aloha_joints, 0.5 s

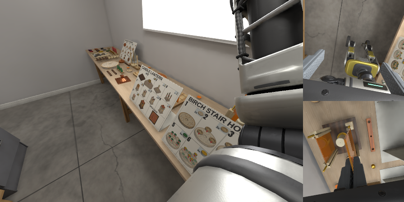R joints 138 22 87 104 48 67 62, 116 -597 1134, 0 0 -100, 0 100 0, 3. L joints 156 32 -105 85 145 -115 59, 305 152 1409, 0 0 -100, 0 -100 0, 110. Torso joints 489. Base. Head -35 40. Camera 110 -49 1372, 63 -44 -64, -57 -82 0
[2.715, 0.556, -1.829, 1.485, 2.527, -2.010, 1.023, 1.00, 2.415, 0.379, 1.514, 1.811, 0.835, 1.164, 1.085, 0.02, 0.489, 0.000, 0.000, 0.000, -0.609, 0.696]

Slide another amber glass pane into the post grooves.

[2.715, 0.557, -1.829, 1.485, 2.527, -2.010, 1.023, 1.00, 2.385, 0.430, 1.588, 1.847, 0.894, 1.067, 1.049, 0.00, 0.490, 0.000, 0.000, 0.000, -0.608, 0.696]
